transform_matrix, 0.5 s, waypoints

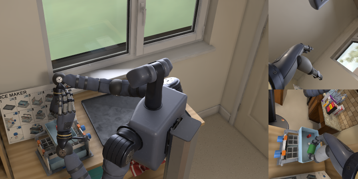R 582 21 244, 8 -3 -100, -53 84 -7, 29, tips 15 25 124, 23 68 125, 6 69 125, -10 42 56, -22 41 52. L 392 168 589, 73 -49 47, 56 4 -83, 96, tips 15 12 123, 21 -106 124, 4 -106 125, -13 -107 122, -28 -104 102. Base. Camera -402 930 1532, 39 -66 -64, -85 -53 3
right matrix: -0.842 -0.534 0.080 0.582 -0.538 0.842 -0.033 0.021 -0.050 -0.070 -0.996 0.244; gripper: 0.029; thumb: 0.015 0.025 0.124; index: 0.023 0.068 0.125; middle: 0.006 0.069 0.125; ring: -0.010 0.042 0.056; little: -0.022 0.041 0.052
left matrix: -0.393 0.555 0.733 0.392 -0.869 0.036 -0.494 0.168 -0.301 -0.831 0.468 0.589; gripper: 0.096; thumb: 0.015 0.012 0.123; index: 0.021 -0.106 0.124; middle: 0.004 -0.106 0.125; ring: -0.013 -0.107 0.122; little: -0.028 -0.104 0.102
base: 0.000 0.000 0.000

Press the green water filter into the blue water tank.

right matrix: -0.841 -0.534 0.087 0.570 -0.538 0.842 -0.030 -0.018 -0.057 -0.072 -0.996 0.251; gripper: 0.016; thumb: 0.017 0.043 0.120; index: 0.022 0.057 0.123; middle: 0.005 0.061 0.122; ring: -0.010 0.043 0.055; little: -0.021 0.041 0.052
left matrix: -0.397 0.555 0.731 0.392 -0.867 0.034 -0.497 0.168 -0.300 -0.831 0.468 0.589
base: 0.001 0.000 0.000
